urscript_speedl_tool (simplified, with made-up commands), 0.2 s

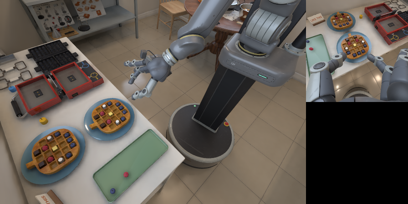R -55 461 430, -71 69 -17, -24 -1 97, 61, tips 0 -43 176, 30 122 159, 0 42 178, -30 122 159. Camera 635, 4 79 61, 100 -5 0

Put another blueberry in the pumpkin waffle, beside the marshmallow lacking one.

speedl(in_tool([-0.040, -0.040, -0.073, 0.00, 0.02, 0.02]), a=5)
rq_move(151)
set_thumb([0.000, 0.000, 0.000])
set_index([0.000, 0.000, 0.000])
set_middle([0.000, 0.000, 0.000])
set_ring([0.000, 0.000, 0.000])
